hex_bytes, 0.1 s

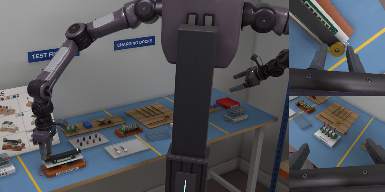R 449 642 1751, -76 52 39, 32 -22 92, 110. L -383 835 1382, 1 100 0, -26 0 -97, 37. Base. Camera 922, 1 38 93, 100 -2 0

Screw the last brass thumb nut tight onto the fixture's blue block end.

8047FC8008008008000008657407A98018057A99EA800800800
